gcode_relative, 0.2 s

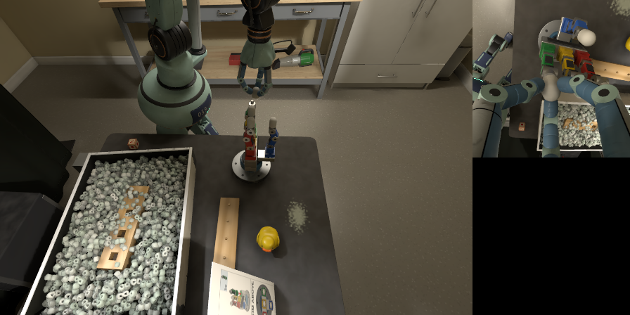R 371 -82 345, 0 -7 -100, 17 -98 7, 17, tips 0 -17 146, 15 7 146, -14 8 146. Base. Camera 640 -603 802, -34 49 -81, 86 51 -5

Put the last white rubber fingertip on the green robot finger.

G91 G1 X0.0 Y0.0 Z0.0 A0.0 B0.0 C0.0 S2.3
